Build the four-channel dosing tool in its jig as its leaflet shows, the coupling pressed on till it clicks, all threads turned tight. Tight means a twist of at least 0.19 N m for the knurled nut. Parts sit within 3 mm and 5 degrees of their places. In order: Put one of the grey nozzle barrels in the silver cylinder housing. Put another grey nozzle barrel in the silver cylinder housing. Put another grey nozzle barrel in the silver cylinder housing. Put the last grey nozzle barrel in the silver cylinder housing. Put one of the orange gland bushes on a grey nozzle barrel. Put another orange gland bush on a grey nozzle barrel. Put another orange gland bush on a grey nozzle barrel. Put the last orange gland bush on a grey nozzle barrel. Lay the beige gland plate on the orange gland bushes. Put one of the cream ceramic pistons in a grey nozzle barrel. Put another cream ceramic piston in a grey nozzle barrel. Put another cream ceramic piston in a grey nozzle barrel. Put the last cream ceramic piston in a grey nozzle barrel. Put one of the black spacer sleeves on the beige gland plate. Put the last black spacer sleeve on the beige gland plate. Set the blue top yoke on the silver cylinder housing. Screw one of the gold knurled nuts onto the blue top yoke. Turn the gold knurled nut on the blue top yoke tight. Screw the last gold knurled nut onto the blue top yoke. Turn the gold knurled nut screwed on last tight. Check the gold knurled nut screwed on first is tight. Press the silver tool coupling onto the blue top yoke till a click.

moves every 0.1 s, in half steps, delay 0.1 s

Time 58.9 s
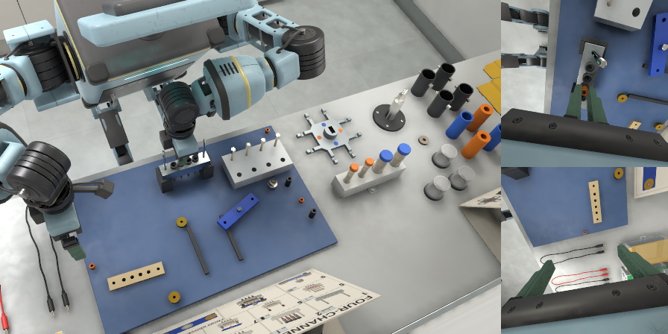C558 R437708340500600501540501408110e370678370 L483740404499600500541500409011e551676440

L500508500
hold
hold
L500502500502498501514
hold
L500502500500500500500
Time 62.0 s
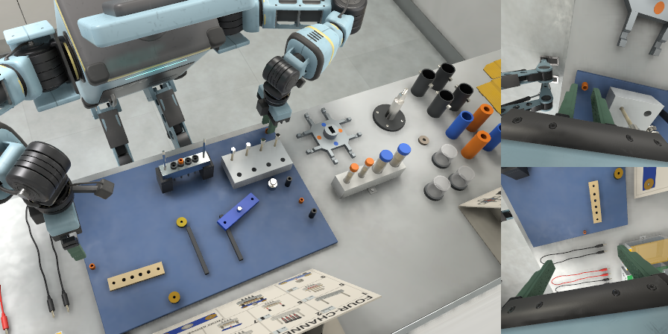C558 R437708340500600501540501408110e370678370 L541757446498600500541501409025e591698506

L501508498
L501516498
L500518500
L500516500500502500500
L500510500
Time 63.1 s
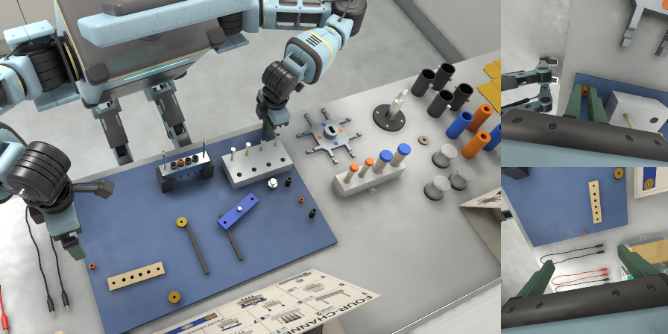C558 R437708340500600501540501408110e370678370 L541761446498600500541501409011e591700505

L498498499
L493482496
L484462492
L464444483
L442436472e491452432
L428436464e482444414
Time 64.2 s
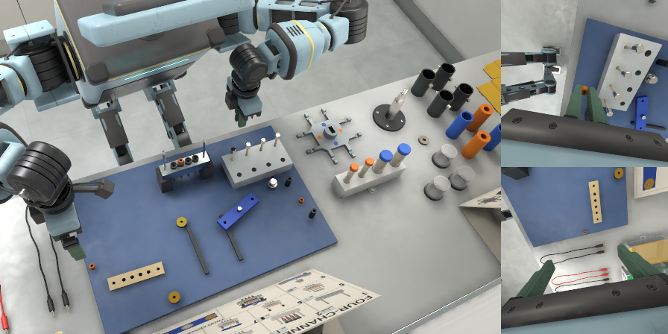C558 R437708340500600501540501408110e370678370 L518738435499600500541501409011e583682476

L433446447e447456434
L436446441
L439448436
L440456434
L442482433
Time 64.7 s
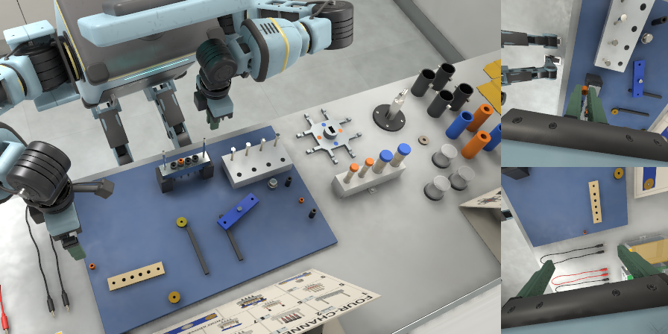C558 R437708340500600501540501408110e370678370 L500723420499600501542501409011e567671457

L446516435
L460556452e462518455
L476580472
L492574489
L497554496
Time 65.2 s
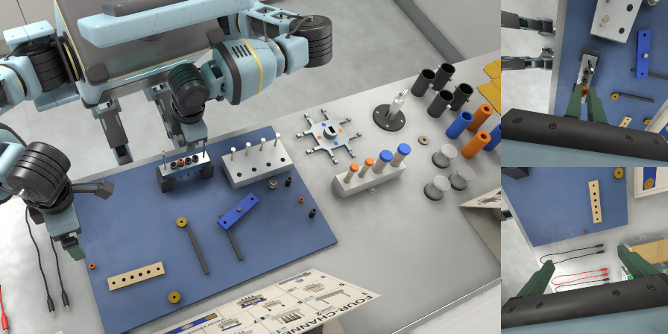C558 R437708340500600501540501408110e370678370 L488730406500600501542501409011e554673444

L500528500
hold
hold
hold
hold
L501506498
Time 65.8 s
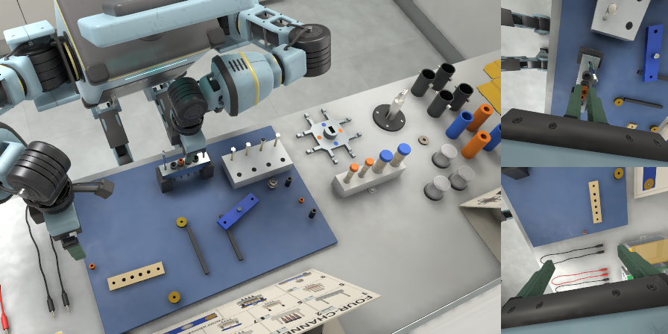C558 R437708340500600501540501408110e370678370 L487737405499600500542501409011e555677442

L501512498
L500514500
L500512500
L500510500
L500508500
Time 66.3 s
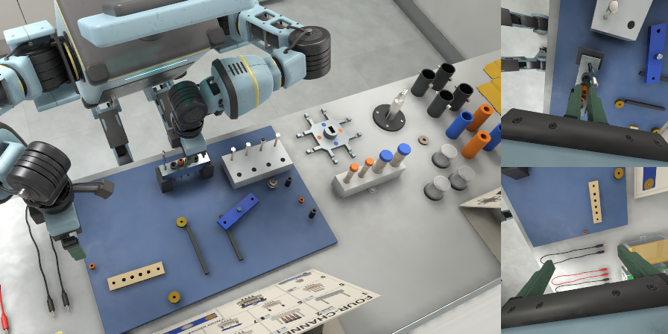C558 R437708340500600501540501408110e370678370 L487740405499600500542501409011e555678442

hold
hold
L500500500500500500514
hold
hold
hold
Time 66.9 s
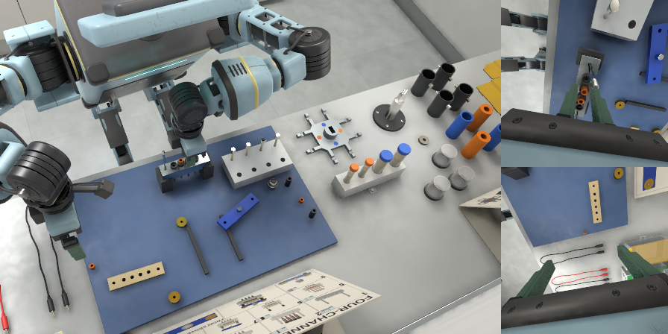C558 R437708340500600501540501408110e370678370 L487741405499600500542501409025e555679442

L501498498
L510486494
L524474485
L549482472
L573498460
L589512459e538514527
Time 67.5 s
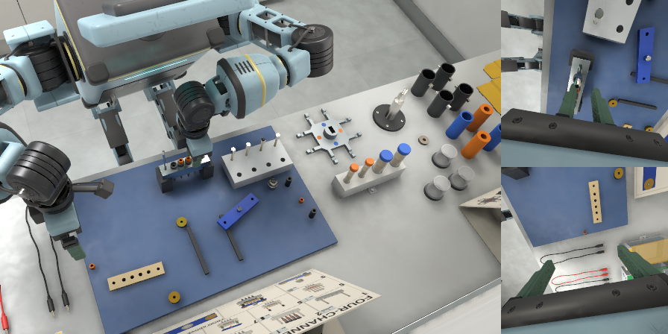C558 R437708340500600501540501408110e370678370 L493737402499600500541500409025e557678444

L595518469
L600518478
L601518483
L601518488
L599518491
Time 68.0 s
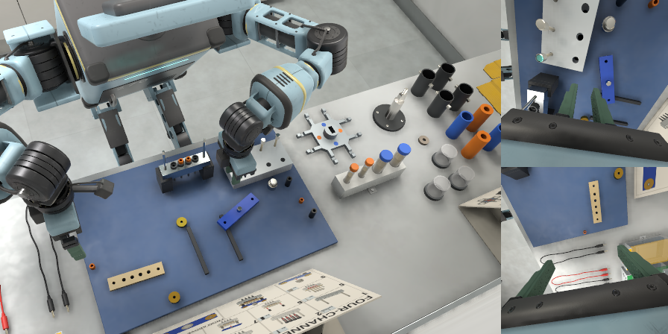C558 R437708340500600501540501408110e370678370 L518741393499600500541500409025e569684452

L599518491
L599518491e526514532
L600520494e523510530
L598524495
L593530495
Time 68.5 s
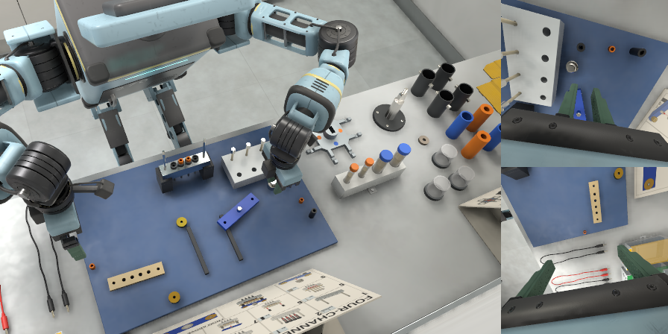C558 R437708340500600501540501408110e370678370 L545746391499600500541500409025e577689461

L584538495
L556540496
L526538498
L508524497
hold
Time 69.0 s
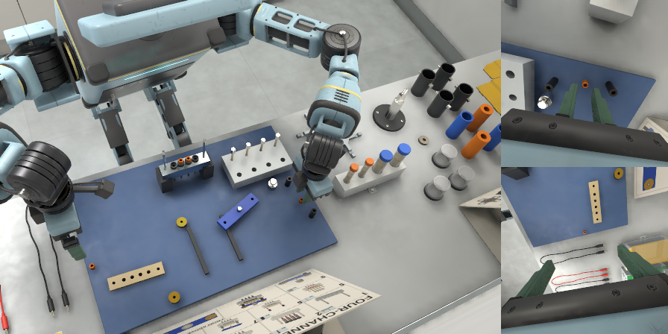C558 R437708340500600501540501408110e370678370 L563756389499600499541500409025e580695465

hold
hold
L497508501
L497518501
L499522502
L500518500
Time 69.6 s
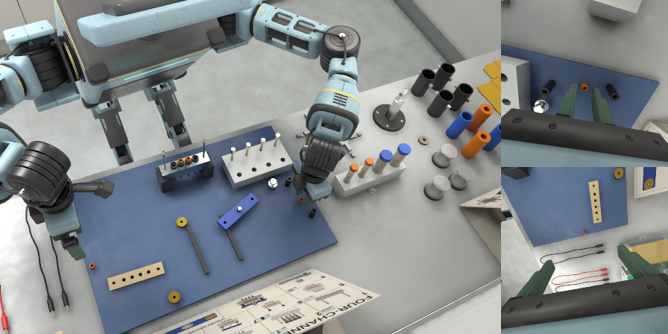C558 R437708340500600501540501408110e370678370 L563758389499600499541499409025e580696464

L500510500
hold
hold
L500500500498502499484
hold
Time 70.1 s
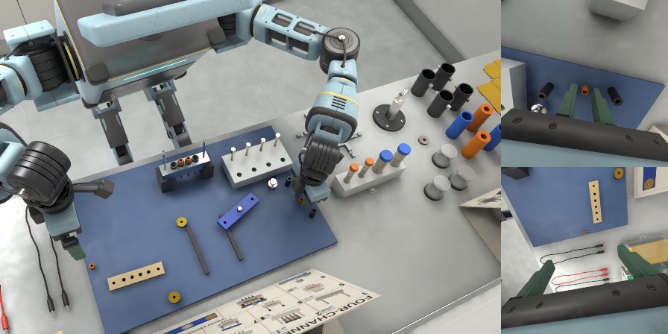C558 R437708340500600501540501408110e370678370 L563761389499600499541499409025e581697464

L500500500500500500500
hold
L498496499
L494478499500500500497
L483456498
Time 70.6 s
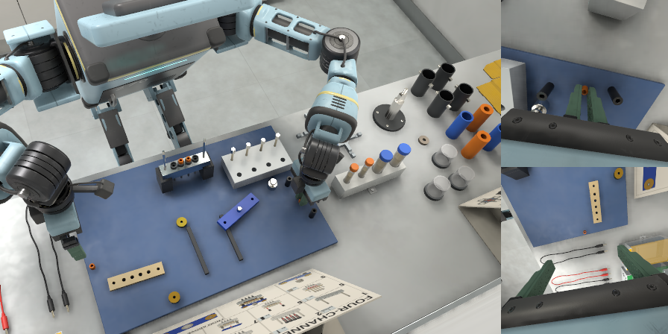C558 R437708340500600501540501408110e370678370 L563760389500600499541499409011e581697464

L455444492
L426442486e476464469
L406452482e469464464
L399464481
L395474481
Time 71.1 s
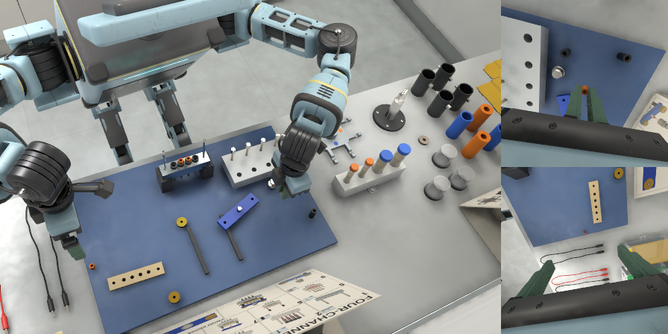C558 R437708340500600501540501408110e370678370 L546747387500600499541499409011e576690459

L392474482
L391476488
L392476495
L393476505e449474460
L394476517
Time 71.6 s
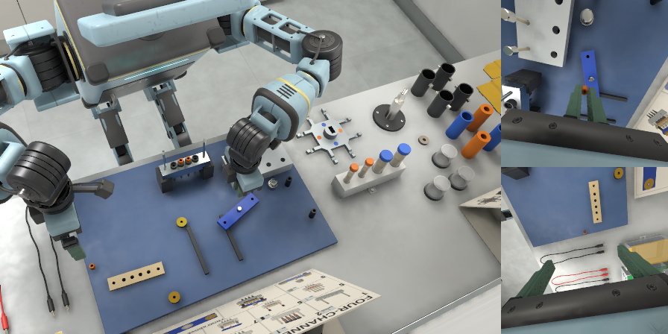C558 R437708340500600501540501408110e370678370 L517740384500600499541499409011e564685447

L404476540
L418478561
L437484582
L453492588e507476517
L471506568
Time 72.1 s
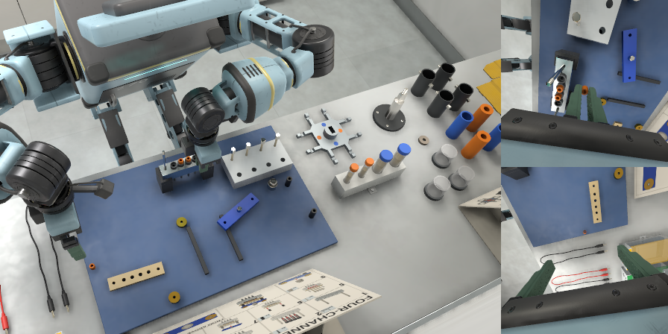C558 R437708340500600501540501408110e370678370 L495735399500600499541499409011e557678444

L482518543
L492516519
hold
L500502500
hold
hold
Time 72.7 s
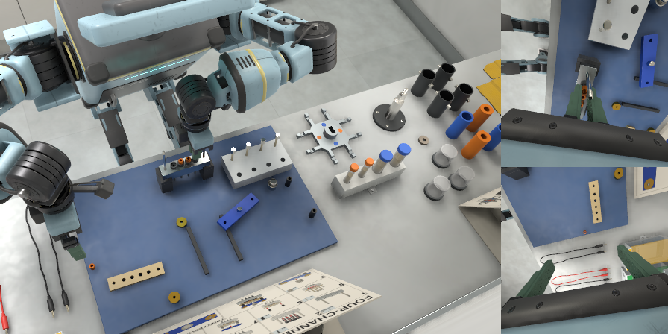C558 R437708340500600501540501408110e370678370 L491738407499600500541500409011e559677445

L500504500502500501500
L500510500
L501514498502498501500
L500514500
L498510499
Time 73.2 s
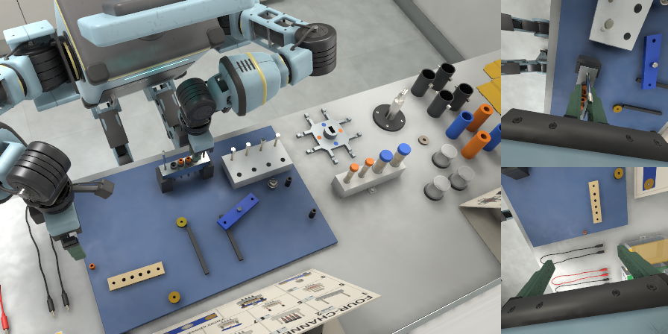C558 R437708340500600501540501408110e370678370 L492740407499600501542501409011e559678445

L498506499
hold
L500502500
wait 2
R500500500500498500460 L500502500500500500513
R500500500500498500460
R500500500500500500460
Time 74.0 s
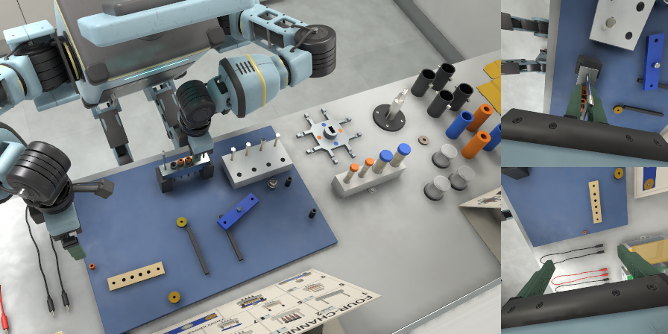C558 R437708340500600501541501409103e370678370 L491741407499600501542501409014e559679444

R500500500500500500460
R500500500500500500460
R500500500500500500465
hold
hold
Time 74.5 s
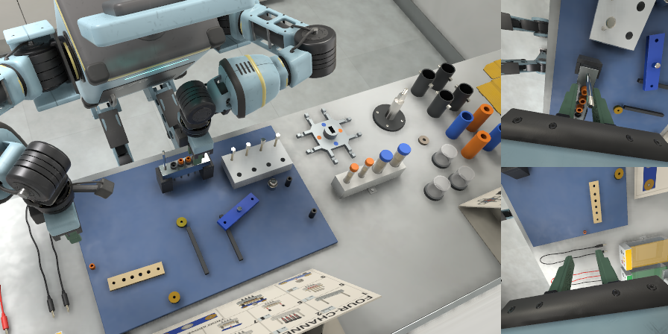C558 R437708340500600501541501409031e370678370 L491741407499600501542501409024e559679444

hold
hold
R500510500 L502488501
R498526499 L502468501
R498550499 L504442502
R498572499 L507418504
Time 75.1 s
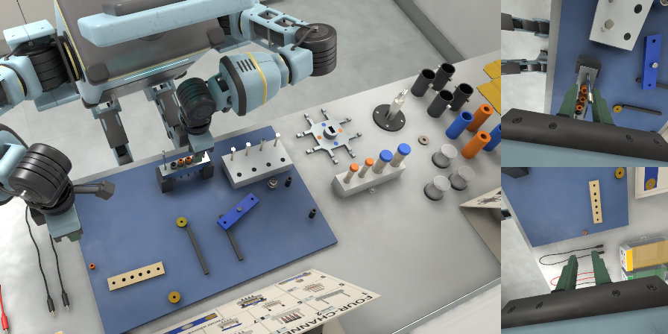C558 R437711340500600501541501409025e369679370 L491738407499600501542501409024e559678445

R496588498 L517402507e501454528
R496594498 L528400510e506454535
R498594499 L545414517e520466544
R498594499 L567436526
R498592499e489528499 L583466535501502498500
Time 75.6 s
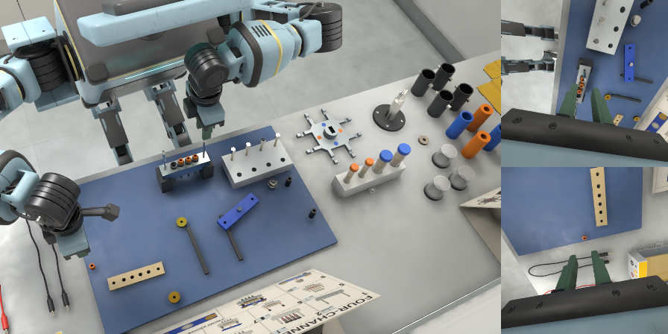C558 R436733340500600501541501409025e365689368 L498714410499600500542501409024e561667453

R499588497 L590498539
R498576499 L593522538
R498558499 L593532538500500500500
R500534500498500499500 L593532538e554536578
L593532538e547536579
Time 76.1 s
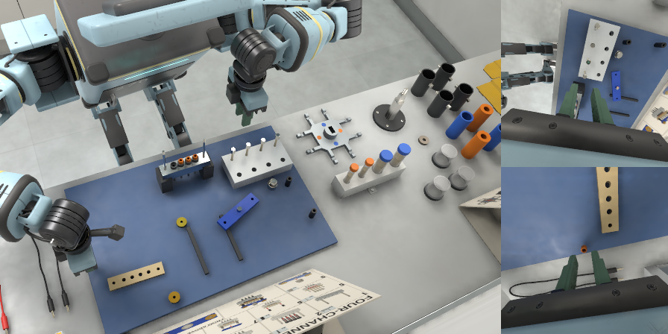C558 R436755340500600501541501409025e363697368 L521714419499600500541500409024e577674471

R500502500 L591530537e540538578
L589530538e536542578
L578528532e525534565
L559520525
L535512514
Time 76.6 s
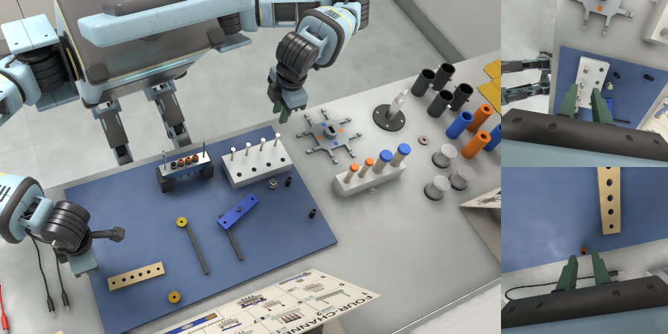C558 R436757340500600500541500409025e363697368 L545722429499600500541500409024e587684491

hold
hold
L498500499
hold
R502506501
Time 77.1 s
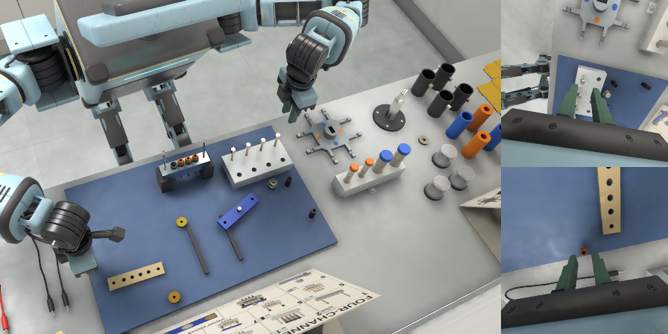C558 R436757340500600500541500409025e363697368 L550723430499600500541500409024e588686495

R504516502501500503500
R503522504
R502522501
R500518500
hold
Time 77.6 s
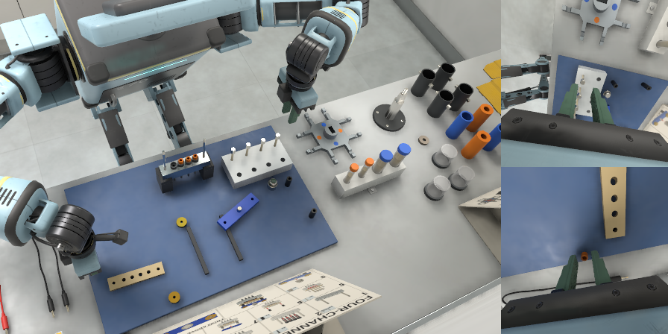C558 R436761340499600501541501409025e364699367 L550723430499600500541500409024e588686495

hold
hold
R500498500500500500484
hold
R500500500
hold
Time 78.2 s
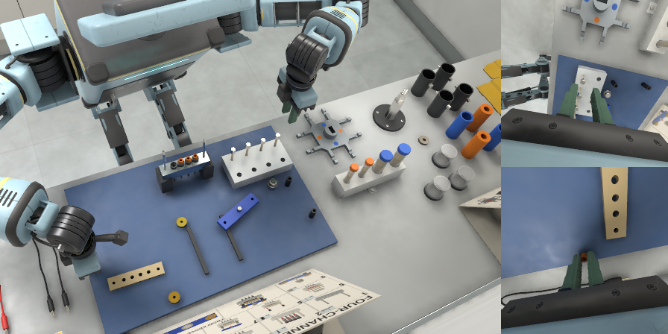C558 R436762340499600501541501409011e364699367 L550723430499600500541500409024e588686495

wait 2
R504488502
R509466505
R527448517e518474496
R554442535e542466488
R577448547e559468483
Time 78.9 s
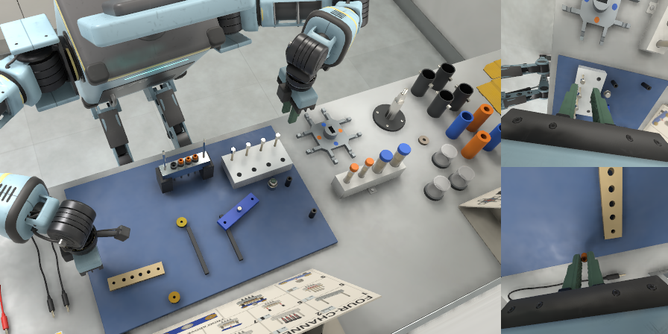C558 R439755342499600501541501409011e366696367 L549723430499600500541500409024e588685495

R587460553e570472483
R591468555e578472485
R592474557500500500500e583476487
R592476562e583478492
R589478567e585478497
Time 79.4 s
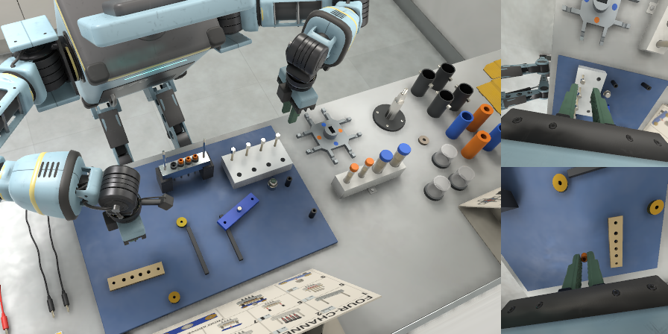C558 R462744356499600500541501409011e385688362 L550723430499600500541500409024e588685495

R583476571e582478503
R574474578e575476508
R557476589
R534478599498500499500
R507482603
